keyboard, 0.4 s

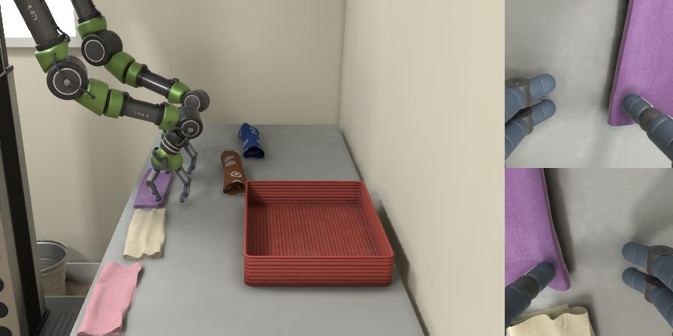R -238 760 1685, 4 100 0, 100 -4 -2, 54, tips 0 -36 145, 12 35 146, -12 35 146. L -237 760 1898, 4 100 0, -100 4 2, 54, tips 0 36 145, 12 -35 146, -12 -34 147. Base. Camera 1587, 0 37 93, 100 0 0

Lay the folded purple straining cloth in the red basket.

R> a33 r23 w1 l3 z9 thumb 0 -4 0 index 0 4 0 middle 0 4 0 L> a33 r22 w1 l3 z9 thumb 0 4 0 index 0 -4 0 middle 0 -4 0
